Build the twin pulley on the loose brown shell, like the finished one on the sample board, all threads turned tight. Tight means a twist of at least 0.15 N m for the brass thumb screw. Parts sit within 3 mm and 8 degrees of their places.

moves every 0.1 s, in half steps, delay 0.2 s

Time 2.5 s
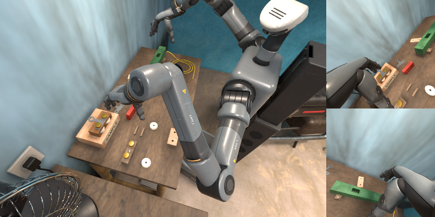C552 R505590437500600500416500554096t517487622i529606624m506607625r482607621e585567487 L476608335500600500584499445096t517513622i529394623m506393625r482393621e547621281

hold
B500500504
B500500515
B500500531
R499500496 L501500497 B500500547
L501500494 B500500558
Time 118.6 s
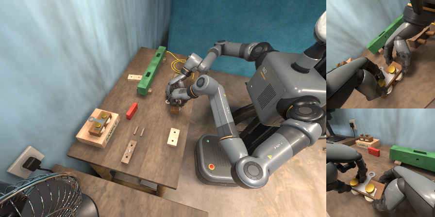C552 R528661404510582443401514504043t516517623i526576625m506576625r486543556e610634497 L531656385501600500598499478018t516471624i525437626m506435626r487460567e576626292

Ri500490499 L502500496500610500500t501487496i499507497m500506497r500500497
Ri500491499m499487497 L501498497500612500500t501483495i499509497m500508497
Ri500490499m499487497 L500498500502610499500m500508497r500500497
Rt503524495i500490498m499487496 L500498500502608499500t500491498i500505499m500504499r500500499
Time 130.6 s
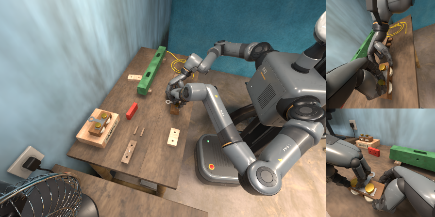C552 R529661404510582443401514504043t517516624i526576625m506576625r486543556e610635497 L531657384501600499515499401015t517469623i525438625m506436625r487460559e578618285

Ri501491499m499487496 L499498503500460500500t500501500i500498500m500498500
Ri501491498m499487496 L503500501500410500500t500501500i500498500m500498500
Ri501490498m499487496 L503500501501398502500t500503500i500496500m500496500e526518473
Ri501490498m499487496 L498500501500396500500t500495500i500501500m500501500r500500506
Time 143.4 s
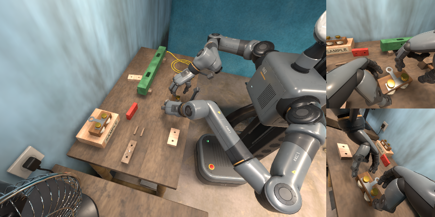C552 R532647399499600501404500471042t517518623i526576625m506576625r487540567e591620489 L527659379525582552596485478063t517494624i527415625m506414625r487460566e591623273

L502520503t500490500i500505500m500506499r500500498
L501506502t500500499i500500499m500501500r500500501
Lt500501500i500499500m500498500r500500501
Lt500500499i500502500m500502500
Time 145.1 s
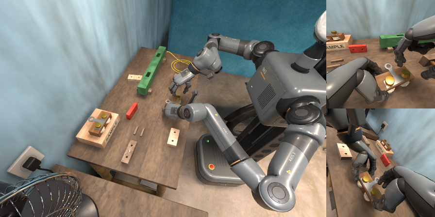C552 R532647399499600501404500471042t517518623i526576625m506576625r487540567e591620489 L527663380524582552596486478043t516483623i526423625m506423625r487460560e591626274

R496512493i500499500m500499500
R493524490t501512498i500495499m500495499r500500498
R494530492t500501500i500499500m500499500r500501500 Lr500499499
R497528495t500509499i500495500m500495499r500500499
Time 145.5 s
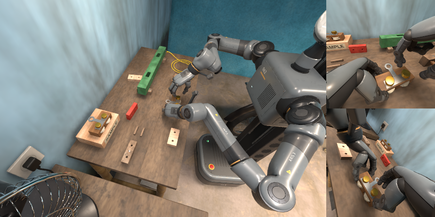C552 R531649399499600501404500471038t517520623i526574625m506574624r487540567e590621488 L527663380524582552596486478043t516483623i526424625m506423625r487459558e591626274

R499516498t499496501i500500501m500500501r500500501
R500506500
Ri500501500
hold
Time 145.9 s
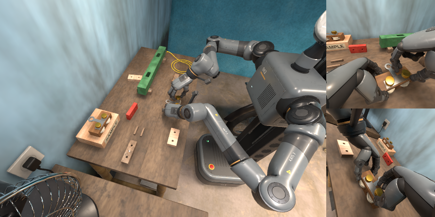C552 R531654398499600501404500471030t517525623i526571625m506571624r487540566e590623487 L527663380524582552596486478043t516483623i526424625m506423625r487458557e591626274

hold
R500502500
R500506500
R502510499
R502508499
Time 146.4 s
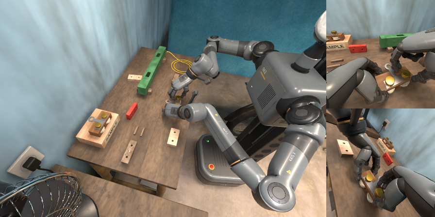C552 R531655398499600501404500471034t516522624i526572625m506572625r487540567e591623487 L527663380524582552596486478043t516483623i526424625m506423625r487458557e591626274

R500508500e502496503 Lt504474494r500499499
R500500500e500500500
hold
hold
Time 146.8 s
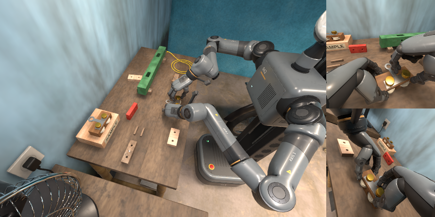C552 R531655398499600500404499471034t516522624i526572625m506572625r487540567e591624487 L527663380524582552596486478043t516483623i526424625m506423625r486457556e591626274

hold
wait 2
R500496500i500501500
R498492501499498498500t500504500i500498500m500496500
R498492501t500509500i499492500m500491500
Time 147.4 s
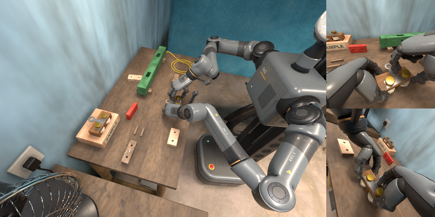C552 R531655398499600501404500471034t516522624i526572625m506572625r487540567e591624487 L527663380524582552596486478043t516483623i526424625m506423625r486457556e591626274

Rt500512500i499489500m500487500
Rt500507500i499490500m500494499
Rt501498500m500495500
Rt501504499i500499500m500497499
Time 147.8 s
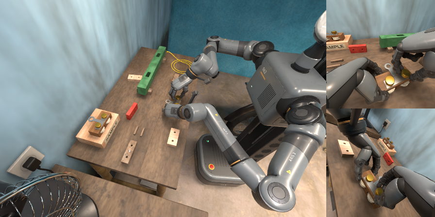C552 R531654398500600500405500470019t516528624i525563625m506563625r487540567e591623487 L527663380524582552596486478043t517483623i526424625m506424625r486457556e591626274

Rt501511497i500497498m500495498r500500498
Rt501515496i500496498m500495497r500500497
hold
Ri500494499m500494498r500500497
Rt502513497r500500497
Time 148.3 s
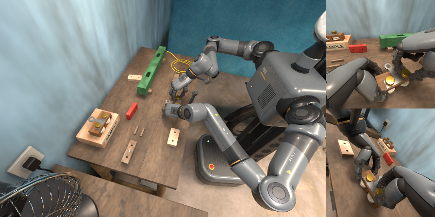C552 R531654398500600500405500470017t516529623i525563624m506561625r487540564e591623487 L527663380524582552596486478043t517483623i526424625m506424625r486457556e591626274

hold
Rt502514497r500500497
R500500500500506500500t502515496i500494498m500493497
R500500500500526500500r500501497
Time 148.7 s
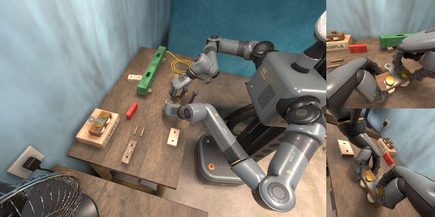C552 R531654398500600500405500470016t516529624i525563625m506561625r487540561e591623487 L527663380524582552596486478043t517483623i526424625m506423625r486457556e591626274

R500498500500548500500t501511497i500495498m500495498r500500498
R499498498500560500500t501504499i500498499m500498499r500500501
R499498498501550502500t500499500i500501500m500501500
R502500499500490500500t500499500m500501500
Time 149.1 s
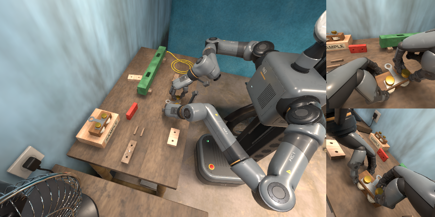C552 R531654398500600499400500500017t516529624i525563625m506561625r487541558e587625482 L527663380524582552596486478043t517483623i526424625m506424625r486457556e591626274

R503500501500426500500t501499500i500502501m500502500e535482549
R504500502500394500500t501498500i500503500m500502500
R504500502500388500500t500496500i500505500m500506500r500500501
R501500502497390499500t500498500r500500504
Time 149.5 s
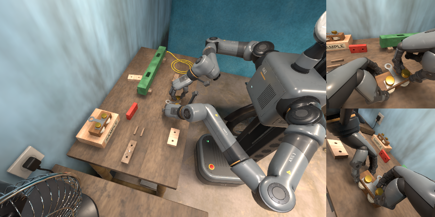C552 R531654398500600501412501453022t516526624i525565625m506564625r487541560e591623488 L527663380524582552596486478043t517483623i526424625m506424625r486457556e591626274

R500500500497392499500t501505500i500496500m500496500r500500507
R499498503497394499500t501508500
R500498500497398499500i499494500r500500503
R500498500497464499500i500499499m500498499
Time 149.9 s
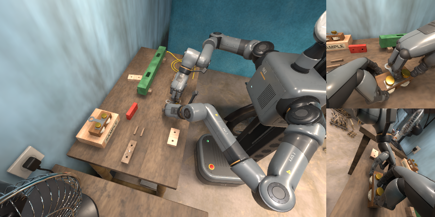C552 R531654398500600501462501407020t517529624i525565625m506564625r487540566e592619490 L527663380524582552596486478043t517483623i526424625m506424625r486457556e591626274

R501498497500548500500t500506498i500495498m500496498r500500499
R503500501502594499500t501513496i500494498m500494497r500500497e525514519
R503498498500604500500t502517494i499491497m500492496e516532506
R501498497499608503500i499491498r500500497
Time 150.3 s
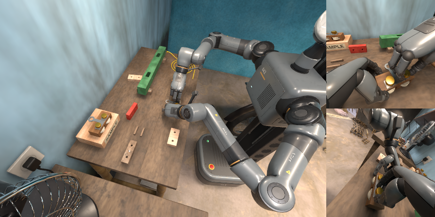C552 R531654398501600501441501419016t516531624i525564624m506562625r487541565e593619491 L527663380524582552596486478043t517483623i526424625m506424625r486457556e591626274

R498498497501612502500m500492497r500500497
R498496497501612502500t501507498i500496499m500496499r500500499
R498496497501612502500t500500501i500501500m500501500r500500502
R499498498501556502500t500499500i500502500m500501500r500500502
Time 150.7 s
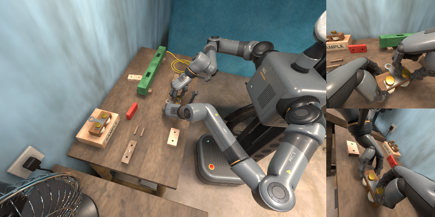C552 R531654398501600500401501488016t516530623i525563625m506562625r487540562e590625486 L527663380524582552596486478043t517483623i526424625m506424625r486457556e591626274

R501498497501466502500t500499500i500502500m500502500
R501500502500408500500t501499500i500503500m500502500
R503500505498390501500t501497500i500504500m500504500
R502500503498388501500i500502500
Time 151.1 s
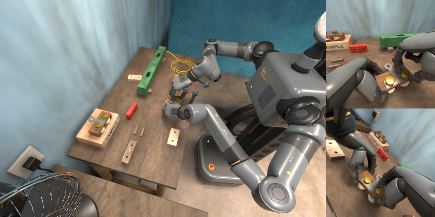C552 R531654397501600500408501461022t516528624i525566625m506565625r487540564e590626486 L527663380524582552596486478043t517483623i526424625m506424625r486457556e591626274

R500498500498390501500m500503500r500500501
R498498501497392499500t500507500i500495500m500494500r500500503
R498498501499394498500t500507500m500494500
R500498500497434499500t500507500i499495500m500494500
